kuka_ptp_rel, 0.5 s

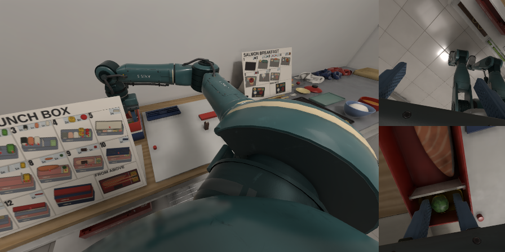R joints 90 43 -87 85 -90 93 74, 525 -240 91, 0 1 -100, -53 -85 -1, 37. L joints 122 85 -88 132 -64 113 -128, 273 330 223, 0 0 -100, 0 -100 0, 110. Torso joints 356. Base. Head -53 42. Camera 79 -67 441, 45 -59 -67, -80 -60 0

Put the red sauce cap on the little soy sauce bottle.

R: PTP_REL {A1 3.66, A2 2.40, A3 1.95, A4 1.66, A5 2.50, A6 4.67, A7 0.12}
R: GRIP(36.8)
L: PTP_REL {A1 0.03, A2 -0.13, A3 0.03, A4 0.03, A5 0.07, A6 0.00, A7 0.16}
